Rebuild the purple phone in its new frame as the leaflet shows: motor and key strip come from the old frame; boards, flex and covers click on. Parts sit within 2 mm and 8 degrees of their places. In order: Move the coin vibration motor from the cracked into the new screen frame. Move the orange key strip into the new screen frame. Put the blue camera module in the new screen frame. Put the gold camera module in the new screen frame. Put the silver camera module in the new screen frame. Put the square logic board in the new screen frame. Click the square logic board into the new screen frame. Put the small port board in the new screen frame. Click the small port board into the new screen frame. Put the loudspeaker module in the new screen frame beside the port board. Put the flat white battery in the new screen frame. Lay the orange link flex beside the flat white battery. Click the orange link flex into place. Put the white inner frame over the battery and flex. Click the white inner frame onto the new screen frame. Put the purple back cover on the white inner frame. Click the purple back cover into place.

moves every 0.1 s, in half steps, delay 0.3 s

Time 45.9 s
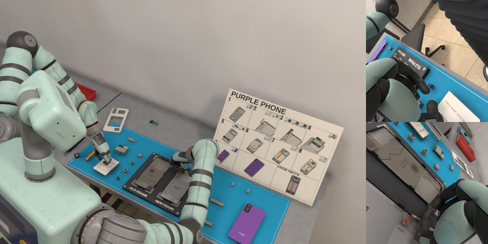C541 R511757480497600502420496559000t515533590i516543591m506537554e517733399 L442747480500600500428500569006t515473591i515447592m505463562e385644505

R498502499483498502500
R497502496
R498502495
hold
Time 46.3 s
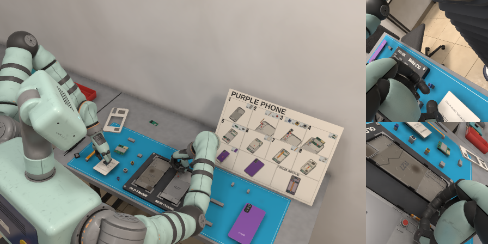C541 R511758480494598483419505558000t515533590i516543591m506537554e519726406 L442747480500600500428500569006t515473591i515447592m505463562e385644505

R499498497
hold
hold
hold
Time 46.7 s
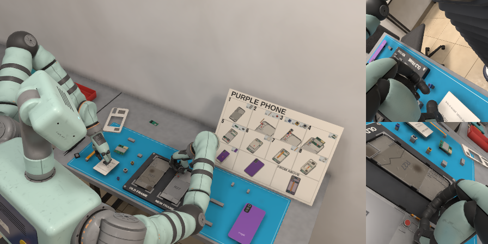C541 R511758480494598483419505558000t515533590i516543591m506537554e518726406 L442747480500600500428500569006t515473591i515447592m505463562e385644505

hold
Rt501502499i500498499
R499498497t501500500i500499500
Rt500499500i500501500
Rt500498500i500503500
Rt499496500i499506500m500500504
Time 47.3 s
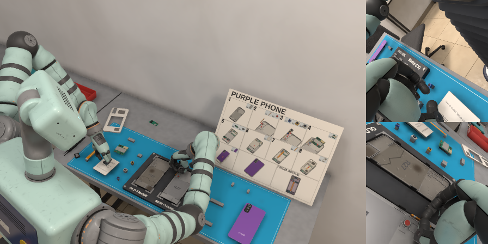C541 R511758480494598483419505558000t515533590i516543592m506537554e518726406 L442747480500600500428500569006t515473591i515447592m505463562e385644505

Rt500497500m500500505
Rm500500505
Rm500500505
R499494497m500499503
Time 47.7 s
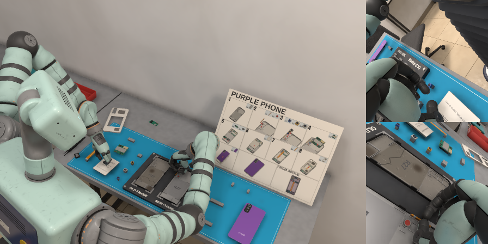C541 R511758480494598483419505558000t514530591i516548592m506537557e518727406 L442747480500600500428500569006t515473591i515447592m505463562e385644505

R499492497m500500502
R499488497
R499482497
R499484497
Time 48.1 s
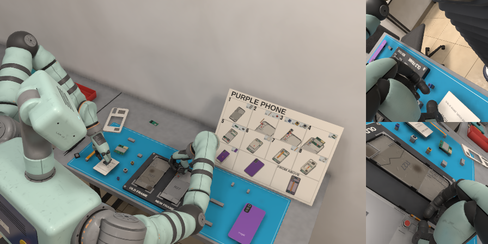C541 R511758480494598483419505558001t515529591i515550592m506536562e519726406 L442747480500600500428500569006t515473591i515447592m505463562e385644505

hold
hold
hold
L502496496
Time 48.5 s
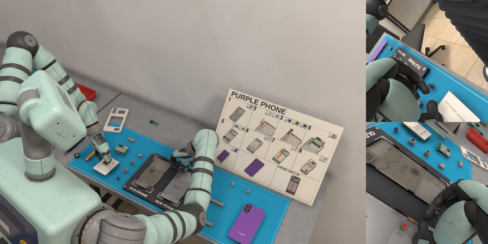C541 R511756480494598483419505558001t515529591i515550592m506536562e519726406 L442747480500600500428500569006t515473591i515447592m505463562e385644505

L511498492500500496500
L526500485498498490500
L543500475499496486500
L558498467499492481500
L569496460499488477500
L574494458500486475500
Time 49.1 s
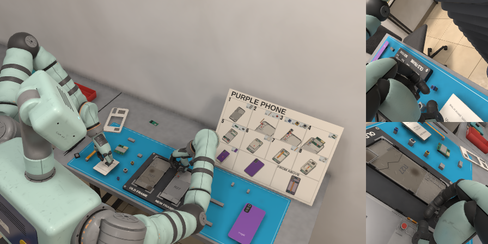C541 R511756480494598483419505558001t515529591i515550592m506536562e519726406 L447747478505600499427504569006t515473591i515447592m505463562e386648507

Re499498502 L576490459499480477500e509576521
L572486459497476480500e502590522
R499496497 L557482465499474486500e496598516
L544480473498472490500e487602511
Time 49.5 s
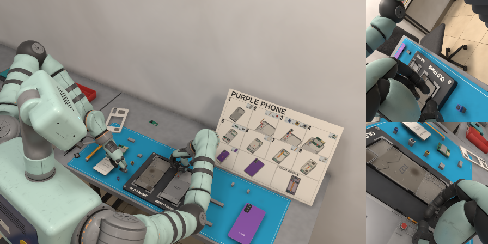C541 R511756480494598483419505558001t515529591i515550592m506536562e519726406 L463747470521598500423516562006t515473591i515447592m505463562e390660511

L527480483496472498500e479606505
L509482491496474507500e473606499
L489484499496480512500e466602491
L475486505496486516500e460594486
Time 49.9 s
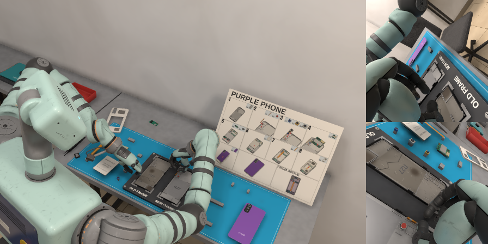C541 R511756480494598483419505558001t515529591i515550592m506536562e519725406 L475743464528596503414523545006t515473591i515447592m505463562e388680513

L463488510497490519500e460586481
L453488511497494519500e459576476
L451490512496498516500e459564474
L452492513497502514500e463552476
